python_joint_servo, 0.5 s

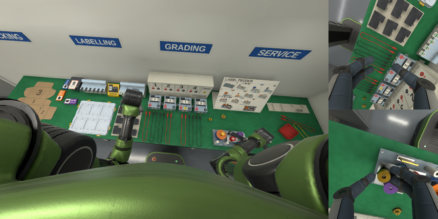R joints 56 4 79 -12 -44 -162, 330 -614 91, 0 0 -100, -37 93 0, 31, tips 0 -25 145, 12 23 147, -12 23 147. L joints -10 -11 131 -20 -85 -153, 423 199 310, 0 0 -100, 93 37 0, 38, tips 0 28 145, 12 -27 147, -12 -27 147. Torso joints 827. Base. Camera 93 5 1010, 42 4 -91, 10 -100 0
right.servo_j([0.973, 0.061, 1.381, -0.205, -0.767, -2.821])
right.gripper.move(0.031)
right.move_thumb(0.000, -0.025, 0.145)
right.move_index(0.012, 0.023, 0.147)
right.move_middle(-0.012, 0.023, 0.147)
left.servo_j([-0.168, -0.193, 2.294, -0.342, -1.483, -2.673])
left.gripper.move(0.038)
left.move_thumb(0.000, 0.028, 0.145)
left.move_index(0.012, -0.027, 0.147)
left.move_middle(-0.012, -0.027, 0.147)
torso.move(0.827)
base.move(0.000, 0.000, 0.000)

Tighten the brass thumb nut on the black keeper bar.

right.servo_j([0.869, 0.166, 1.250, -0.685, -1.199, -1.779])
right.gripper.move(0.006)
right.move_thumb(0.000, -0.017, 0.143)
right.move_index(0.012, 0.014, 0.145)
right.move_middle(-0.012, 0.013, 0.145)
left.servo_j([-0.168, -0.193, 2.293, -0.342, -1.483, -2.673])
